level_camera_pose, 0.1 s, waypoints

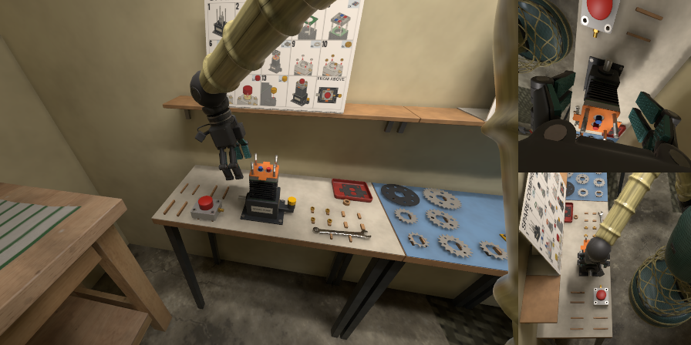R -60 327 505, 26 96 0, 18 -5 98, 98. Camera 509, 0 57 82, 100 0 0
R485582376526596500518495598098

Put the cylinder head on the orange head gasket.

R458602370500600500517500599088
